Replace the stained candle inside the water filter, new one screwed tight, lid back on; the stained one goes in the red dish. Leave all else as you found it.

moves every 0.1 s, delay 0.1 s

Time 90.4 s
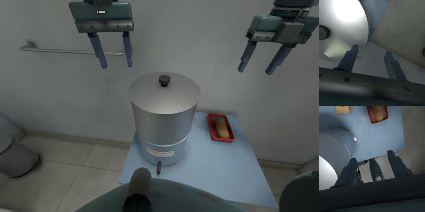C543 R569543333500600500598500479063e617509279 L470536328500600500401500486056e412500286

hold
hold
hold
hold
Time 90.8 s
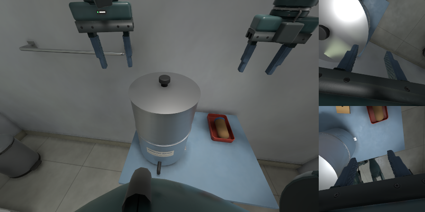C543 R569543333500600500598500479063e617509279 L470536328500600500401500486056e412500286

hold
hold
hold
hold
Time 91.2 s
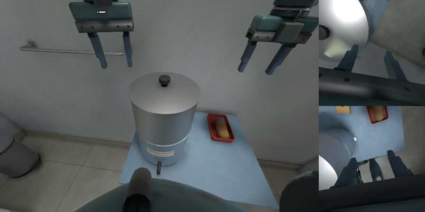C543 R569543333500600500598500479063e617509279 L470536328500600500401500486056e412500286

done
